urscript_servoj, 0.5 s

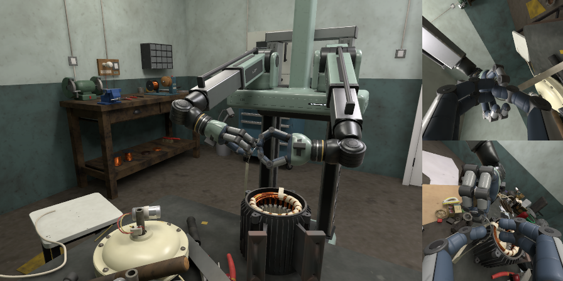R joints -2 76 236 66 -91 -56, 653 72 230, -14 91 -40, 71 37 60, 18, tips 0 -18 129, 12 17 131, -12 17 131. L joints 15 65 156 89 -90 -147, 614 65 234, 24 -97 -2, 51 14 -85, 0, tips 0 7 129, 12 -5 130, -12 -4 130. Torso joints 692. Camera 1307 350 455, -81 -52 -26, -53 85 -1
servoj([-0.0320, 1.3339, 0.236, 1.1432, -1.5843, -0.9786]) # right
rq_move(219) # right
set_thumb([0.000, -0.018, 0.129]) # right
set_index([0.012, 0.017, 0.131]) # right
set_middle([-0.012, 0.017, 0.131]) # right
servoj([0.2548, 1.1361, 0.156, 1.5480, -1.5731, -2.5677]) # left
rq_move(255) # left
set_thumb([0.000, 0.007, 0.129]) # left
set_index([0.012, -0.005, 0.130]) # left
set_middle([-0.012, -0.004, 0.130]) # left
set_torso([0.692])

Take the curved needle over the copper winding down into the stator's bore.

servoj([0.0475, 1.3605, 0.229, 1.1261, -1.6658, -0.9879]) # right
servoj([0.2627, 1.1352, 0.138, 1.5780, -1.4597, -2.4660]) # left
set_thumb([0.000, 0.006, 0.128]) # left
set_index([0.012, -0.003, 0.129]) # left
set_middle([-0.012, -0.002, 0.129]) # left
